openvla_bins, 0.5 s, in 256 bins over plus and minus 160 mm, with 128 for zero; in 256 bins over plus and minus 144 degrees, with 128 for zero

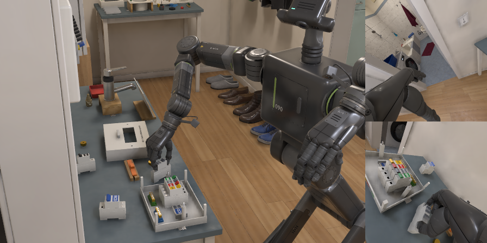R -79 155 1756, -1 90 45, -73 30 -62, 26, tips 15 17 124, 16 74 125, 6 43 74, -10 40 66, -22 39 59. L 286 98 1018, 0 89 45, 85 -23 46, 96, tips 15 12 123, 21 -106 124, 4 -106 125, -13 -107 122, -28 -104 102. Base. Camera 991, 1 -89 -45

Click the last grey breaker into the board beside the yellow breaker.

127 110 119 128 128 128 26 128 136 127 129 120 126 128 128 125 128 128 124 129 128 125 128 128 128 128 128 128 255 128 128 128 128 128 128 128 128 128 128 128 128 128 128 128 128 128 128
